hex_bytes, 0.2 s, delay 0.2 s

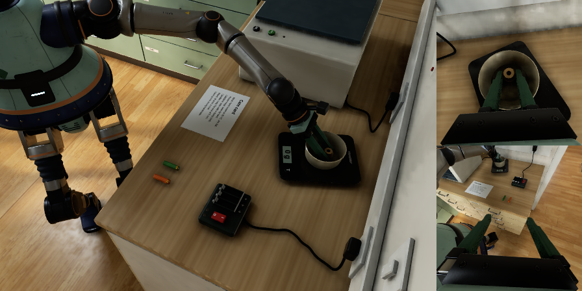R -491 504 552, 76 65 -4, -14 10 -99, 80. L 282 795 589, 61 74 -30, -45 0 -89, 27. Camera 1654, -2 79 62, 100 2 0

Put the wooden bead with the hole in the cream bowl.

8008008008008008000007FC7FD804800800800D2E
